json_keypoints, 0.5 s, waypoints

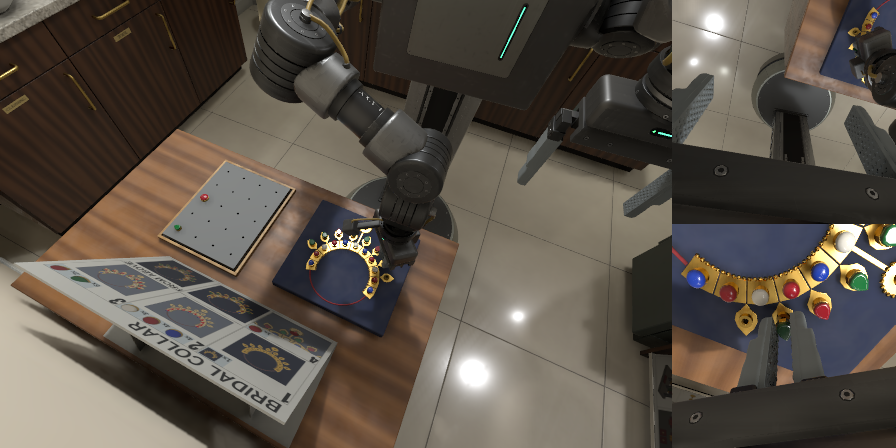R 503 -2 49, 0 0 -100, -81 -59 0, 12. L 500 180 382, 0 0 -100, 0 -100 0, 110. Base. Camera 826 -6 679, -49 -17 -85, -37 93 3
{"right": {"points": [503.2, -1.8, 168.6, 516.2, 7.2, 48.5, 490.1, -11.8, 48.6]}, "left": {"points": [500.7, 179.8, 502.4, 500.4, 114.8, 382.3, 500.4, 244.8, 382.4]}, "base": [0.0, 0.0, 0.000]}

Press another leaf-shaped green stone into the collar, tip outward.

{"right": {"points": [502.7, -1.4, 150.7, 511.0, 4.0, 30.7, 494.6, -8.0, 30.7]}, "left": {"points": [500.2, 180.2, 502.4, 500.0, 115.2, 382.4, 500.0, 245.2, 382.4]}}
